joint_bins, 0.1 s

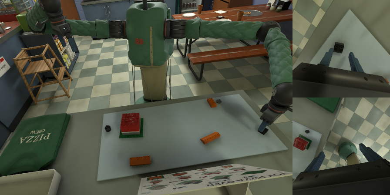R joints 115 65 -84 120 -65 108 -88, 576 -321 386, 0 0 -100, -52 -85 0, 110. L joints 108 78 -115 91 94 -82 58, 716 701 56, 1 -1 -100, 72 -69 1, 50. Torso joints 574. Base. Camera 1290 279 715, -72 -20 -66, -20 98 -8

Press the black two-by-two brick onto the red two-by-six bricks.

128 128 128 128 128 128 128 255 128 128 128 127 128 128 127 115 128 128 128 128
